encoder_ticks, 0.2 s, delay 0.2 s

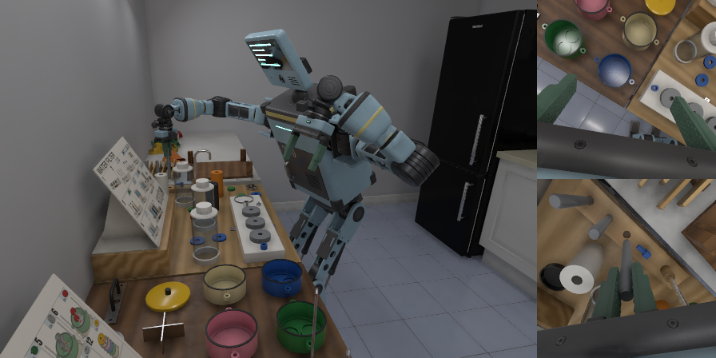R joints 125 69 -100 83 -87 90 -112, 511 -511 198, 1 0 -100, -82 -58 0, 14. L joints 98 79 -31 127 -85 108 -136, 395 392 382, 44 -1 -90, 0 -100 1, 110. Torso joints 424. Base. Camera 959 1128 654, -50 -80 -33, -85 53 1
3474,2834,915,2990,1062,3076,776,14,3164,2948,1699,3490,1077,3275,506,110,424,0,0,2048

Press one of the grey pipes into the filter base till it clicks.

3549,2839,974,3104,1096,3199,893,7,3165,2947,1699,3489,1077,3277,506,110,424,0,0,2048
